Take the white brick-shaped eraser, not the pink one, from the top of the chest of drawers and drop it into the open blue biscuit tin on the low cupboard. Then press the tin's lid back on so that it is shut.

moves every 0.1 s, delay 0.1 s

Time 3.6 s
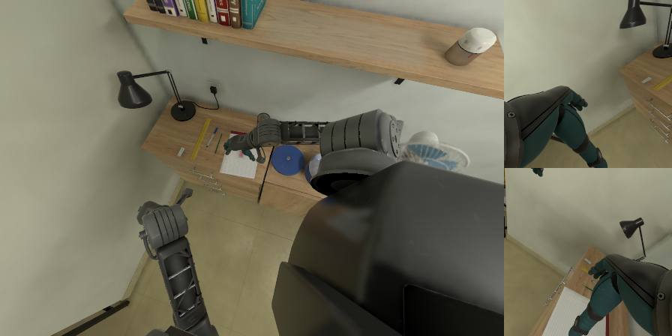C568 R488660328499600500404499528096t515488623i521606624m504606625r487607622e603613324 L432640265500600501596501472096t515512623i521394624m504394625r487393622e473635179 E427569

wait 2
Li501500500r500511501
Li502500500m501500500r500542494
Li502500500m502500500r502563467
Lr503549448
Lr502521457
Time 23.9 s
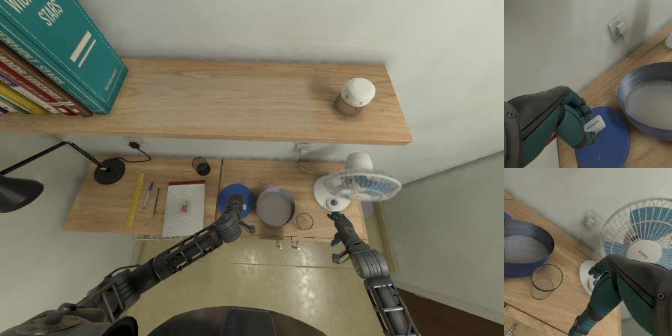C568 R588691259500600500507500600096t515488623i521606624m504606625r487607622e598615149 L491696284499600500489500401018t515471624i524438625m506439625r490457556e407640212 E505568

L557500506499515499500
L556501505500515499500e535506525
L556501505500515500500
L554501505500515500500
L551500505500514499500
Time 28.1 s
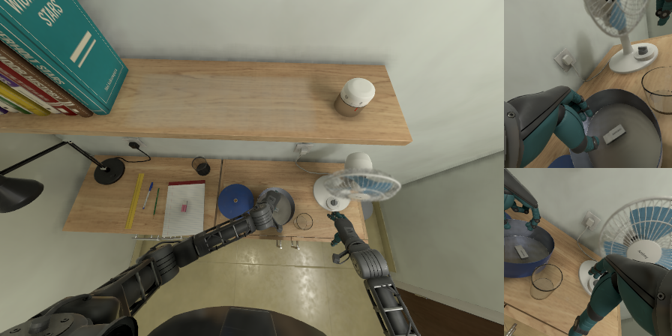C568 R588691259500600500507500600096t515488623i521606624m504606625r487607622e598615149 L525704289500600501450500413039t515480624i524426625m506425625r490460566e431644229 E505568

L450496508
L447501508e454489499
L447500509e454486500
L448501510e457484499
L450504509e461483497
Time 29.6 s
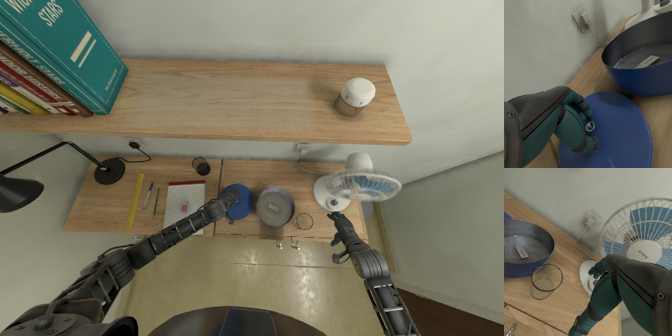C568 R588691259500600500507500600096t515488623i521606624m504606625r487607622e598615149 L479725296500600500451500413040t515480624i524426625m506425625r490460566e401637225 E505568

hold
L500501500
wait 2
L501501501
L502501502t500496500i500504500m500504500
hold
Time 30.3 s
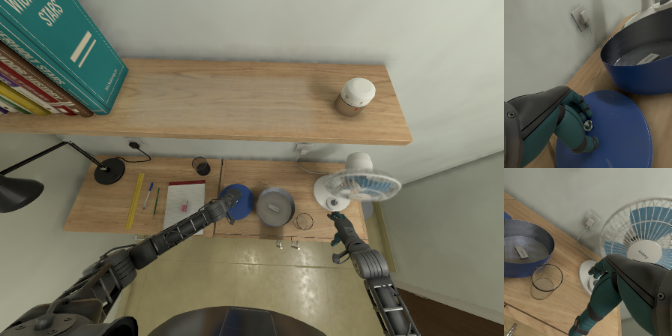C568 R588691259500600500507500600096t515488623i521606624m504606625r487607622e598615149 L479727297500600500451500413039t515480624i524427625m506426625r490460566e403637225 E505568

L501501501i500503500m500504500
Lt500497500i500504500m500504500
Lt500497500m500504500
Li500504500m500504500
Lt499497500i500504500m500504500
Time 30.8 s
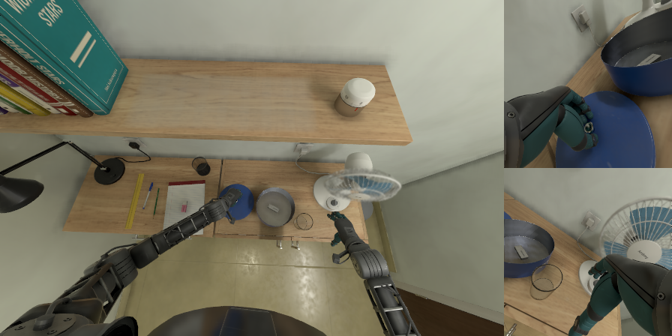C568 R588691259500600500507500600096t515488623i521606624m504606625r487607622e598615149 L480726297500600500451500413028t516475624i524431625m506433625r490460566e403637226 E505568

Lt499497500i500505500m500504500
Lt500497500i500505500m500504500
Lt500500501i500506500m500504501
Lt500502500i500506499m500504500
Li500507499m500505500
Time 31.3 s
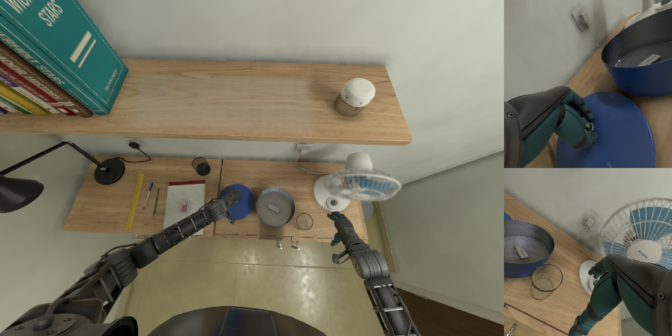C568 R588691259500600500507500600096t515488623i521606624m504606625r487607622e598615149 L480726297500600500451500413021t515473625i524435626m506439626r490460566e403637226 E505568

Li500507500m500505500
Lm501500500
Li500505500m500499500
Li499507499
Li499508499
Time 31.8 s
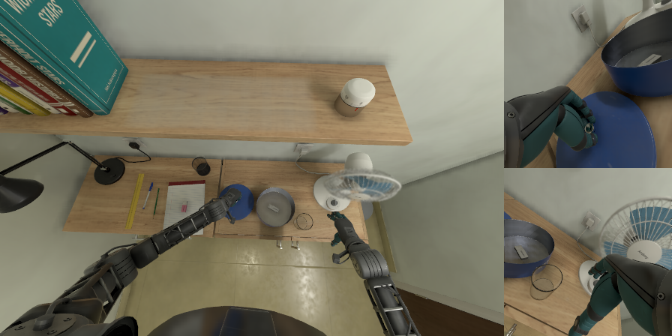C568 R588691259500600500507500600096t515488623i521606624m504606625r487607622e598615148 L480726297500600500451500413018t515474624i524442626m506441626r490460566e403637226 E505568

Lt501492499i499505498m500505498
Lt501485497i498507497m500508497r500500497
Lt502479494i497509495m499510495
Li497510495r500500497
Lt502480494i497512496m499510496r500500497
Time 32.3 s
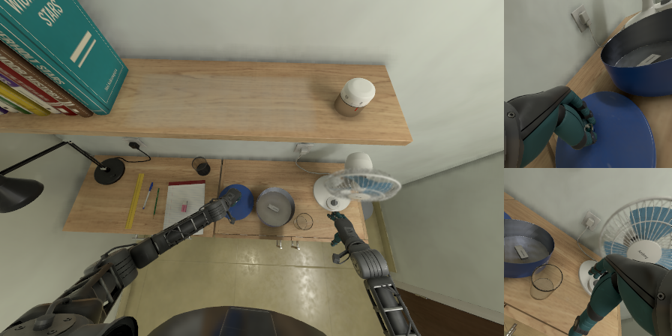C568 R588691259500600500507500600096t515488623i521606624m504606625r487607622e598615149 L480726297500600500451500413012t515471624i523445625m506443625r490460563e403637226 E505568

Li498512496
L499496499i498511496r500500497
L499490499
L500477500r500499497
L500465502e484491504
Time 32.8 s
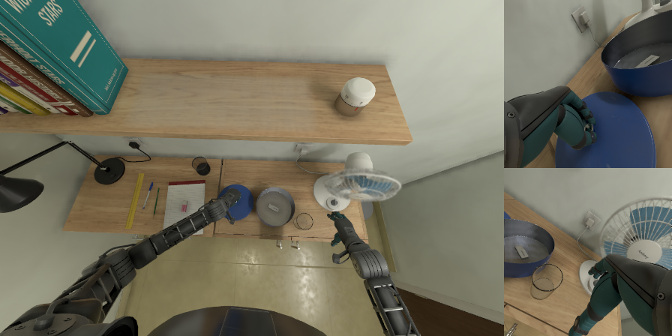C568 R588691259500600500507500600096t515488623i521606624m504606625r487607622e598615149 L480724297500600500451500413011t514471624i523446625m505445625r490460559e402637226 E505568

L500457502e481488505
L500456501r500499499e483488505
L504458500e487491504
L509463499e494495504
L520475497r500499499e507504504
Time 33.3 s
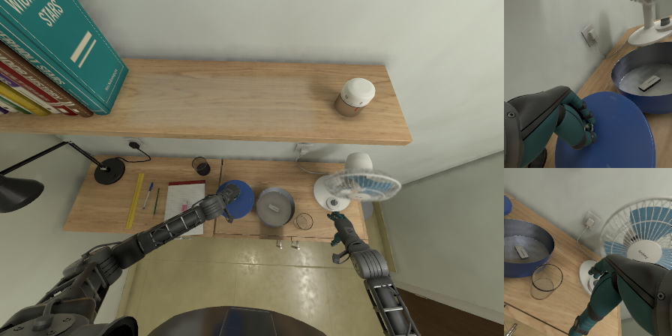C568 R588691259500600500507500600096t515488623i521606624m504606625r487607622e598615149 L480704297500600500451500413011t514471624i523446625m505445625r490458557e394632227 E505568

L532487495e520511504
L542497492e530517503
L544499492e534517503
L545501492e536516502
L544501493e536513503
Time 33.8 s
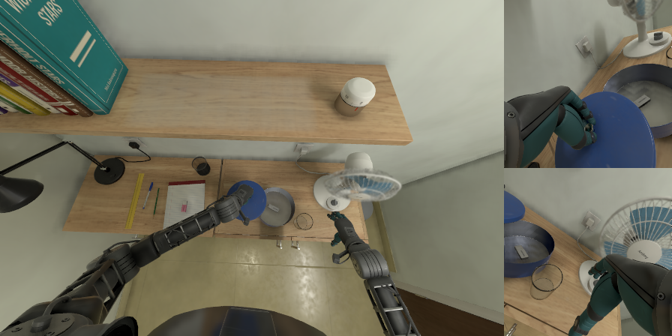C568 R588691259500600500507500600096t515488623i521606624m504606625r487607622e598615149 L498699294500600500451500413011t514471624i523446625m505445625r490457556e404637229 E505568

L542501493
L538500493
L529500494
L519500496
L508500499
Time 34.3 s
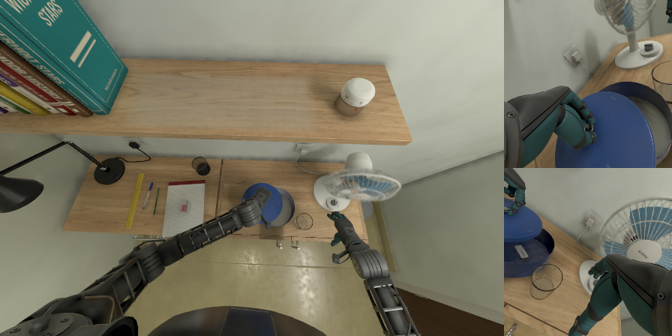C568 R588691259500600500507500600096t515488623i521606624m504606625r487607622e598615149 L516700291500600500451500413011t514471624i523446625m505445625r490457556e420642230 E505568

hold
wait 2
L505500499
L511500498
L523500497
L531501496
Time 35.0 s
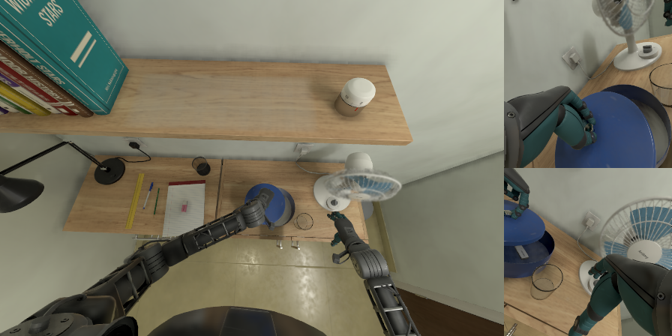C568 R588691259500600500507500600096t515488623i521606624m504606625r487607622e598615149 L518700290500600500451500413011t514471624i523446625m505445625r490457556e424643230 E505568

L533502495
L528504496
L516508498
L507511499
L501512499e501500502
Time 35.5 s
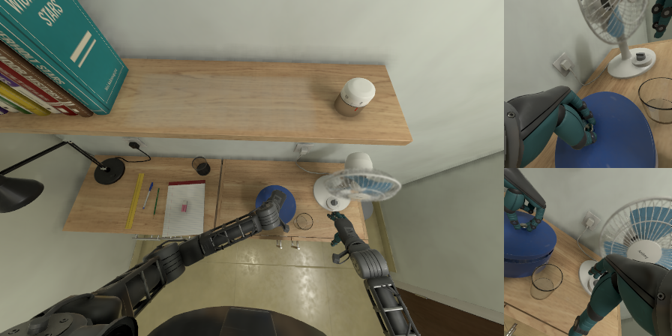C568 R588691259500600500507500600096t515488623i521606624m504606625r487607622e598615149 L532702288500600500451500413011t514471624i523446625m505445625r490457556e436644230 E505568

L499511499
L499510501
L499510500t501480494i498509497
L500507500
L500505500
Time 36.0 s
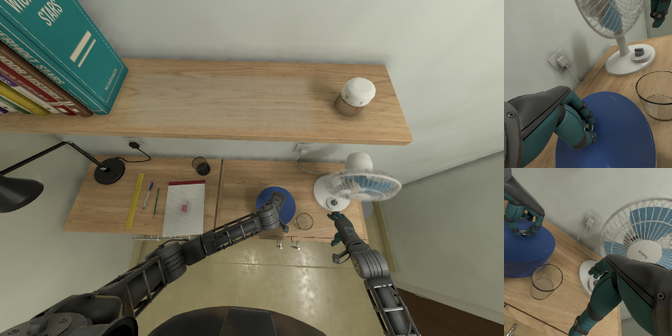C568 R588691259500600500507500600096t515488623i521606624m504606625r487607622e598615149 L532707288500600500451500413011t514471624i523446625m505444625r490457556e437644231 E505568

hold
hold
L500504500
L500507500
L499510500
L499511500t503479493i499507497
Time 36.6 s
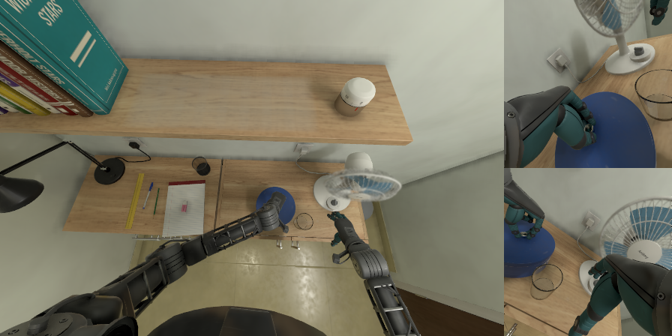C568 R588691259500600500507500600096t515488623i521606624m504606625r487607622e598615149 L533709288500600500451500413011t513472624i523447625m505445625r490457556e438644231 E505568

L499513499t504479494i498509496
L498514499
hold
hold
L498511498
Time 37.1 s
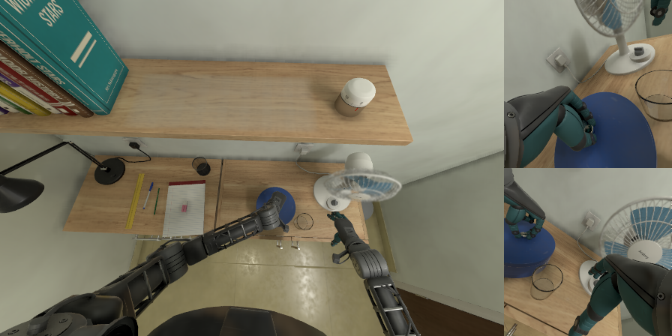C568 R588691259500600500507500600096t515488623i521606624m504606625r487607622e598615149 L533709289500600499450499413011t513474624i523449625m505446624r490457556e438644231 E505568

L498508498t503483496i499506498m500505497
L498505498t501494499i500502499m500502499
L498503499t500501500i500499500m500499500
Lt500504500i500497500m500497500
L499502499t500506500i500495500m500495500
Lt501516500i501480501m500481500r500502504
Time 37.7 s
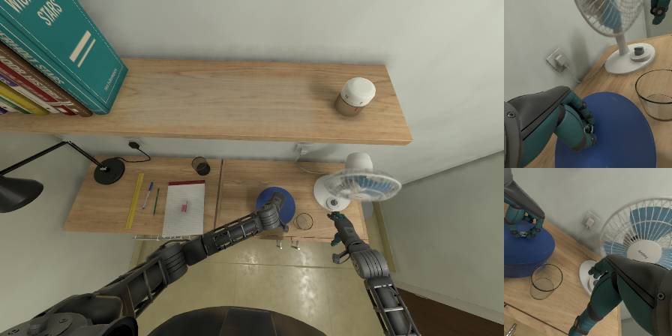C568 R588691259500600500507500600096t515488623i521606624m504606625r487607622e598615149 L533709289500600499451500413015t513475624i523447625m505444625r490457556e438644231 E505568

Lt502521500i500473500m500478500r500501505
L499502499t502519499i500475499m501481500r500501505
L499501500t501501500i499478498m501491500r500501506
L499497500t500505500i499474496m502483499
L500490500t500513500i500477499m501469498r500501503
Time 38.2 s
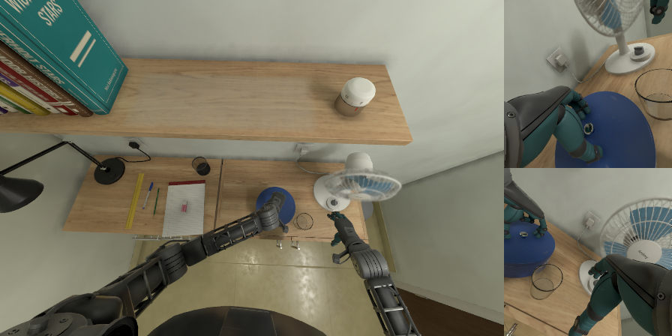C568 R588691259500600500507500600096t515488623i521606624m504606625r487607622e598615149 L533709288500600500451500413061t515494624i523414623m506421624r490459564e438644230 E505568

L500478499t500513500i501489502m500477499r500500502
L498468497t500506500i501500503m500493501r500500501
L493462490i501505502m500504502e486500498
L489461481e482500494
L486462475e480500490
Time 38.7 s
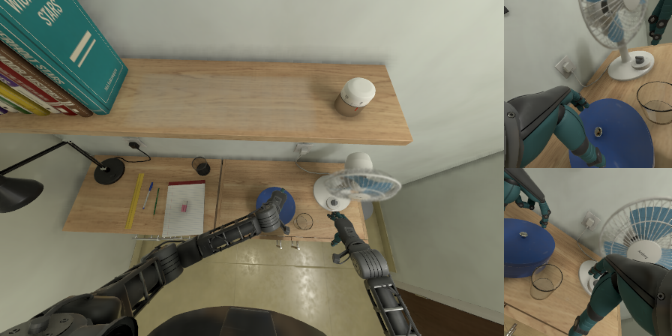C568 R588691259500600500507500600096t515488623i521606624m504606625r487607622e598615149 L531695286500600500450500413091t515506624i524400625m507399625r490460566e434644230 E505568

L485464473e482501488
L487473479e486501490
L491483486e491500494
L497492494
hold
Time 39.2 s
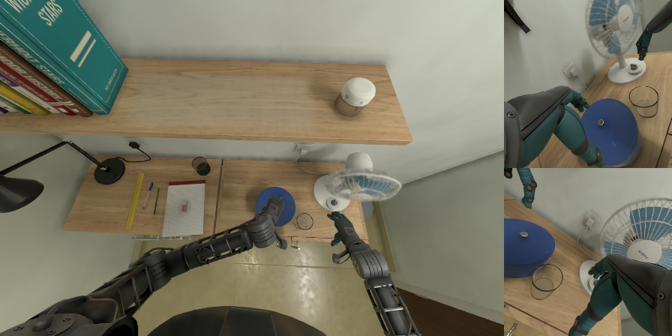C568 R588691259500600500507500600096t515488623i521606624m504606625r487607622e598615149 L525682275500600500450500413090t515505624i524401625m507400625r490460566e426645225 E505568

hold
L500500500
hold
hold
hold
